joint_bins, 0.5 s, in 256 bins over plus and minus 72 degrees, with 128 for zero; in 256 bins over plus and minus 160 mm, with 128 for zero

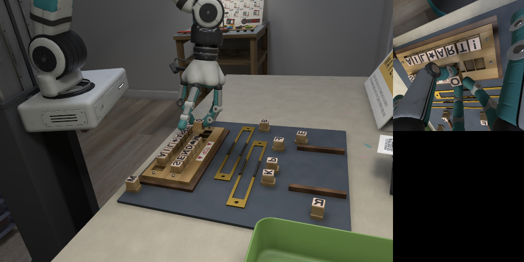R joints 9 13 123 -15 53 -1, 441 -108 79, -16 -18 -97, 99 1 -16, 20, tips 0 -19 147, 108 -36 132, 9 13 146, -11 15 147, -110 -36 132. Torso joints 534. Base. Camera 523 -822 408, -12 89 -45, 99 8 -10

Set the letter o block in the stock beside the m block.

128 128 128 128 128 128 28 128 128 128 128 128 128 128 128 128 128 128 128 128 128 128 128 128 128 128
